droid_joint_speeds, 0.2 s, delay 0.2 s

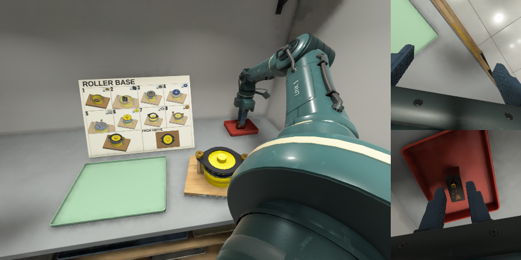R joints -41 119 -14 54 -32 64 91, 359 -697 53, 0 0 -100, -73 68 0, 29. L joints 104 25 -70 89 -77 115 -111, 443 98 276, 0 0 -100, 0 100 0, 110. Torso joints 303. Base. Head -48 35. Camera 89 -66 448, 55 -61 -57, -74 -67 0

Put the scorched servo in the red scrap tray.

[1.12, 0.34, -0.77, 0.90, -0.13, -0.06, 0.25, 0.46, 0.00, 0.00, 0.00, 0.00, 0.00, 0.00, 0.00, 0.00, 0.000, 0.000, 0.000, 0.00, 0.00, 0.00]
